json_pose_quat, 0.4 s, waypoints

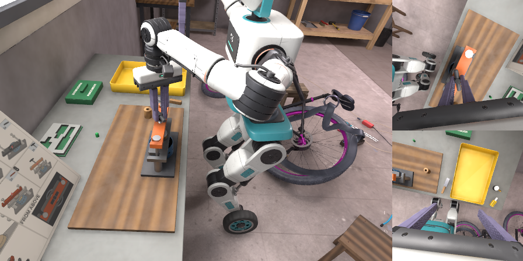R 336 -150 322, 0 0 -100, 0 -100 0, 128. L 408 297 186, 0 0 -100, 88 48 0, 18. Base. Camera 364 910 656, -9 -75 -65, -100 6 7
{"right": {"position": [0.336, -0.150, 0.322], "rotation": [0.000, -1.000, 0.000, 0.001], "gripper": 0.128}, "left": {"position": [0.408, 0.297, 0.186], "rotation": [0.001, 0.511, 0.860, 0.000], "gripper": 0.018}, "base": [0.000, 0.000, 0.000]}

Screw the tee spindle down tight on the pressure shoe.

{"left": {"position": [0.409, 0.295, 0.186], "rotation": [0.000, 0.675, 0.738, 0.000], "gripper": 0.016}}
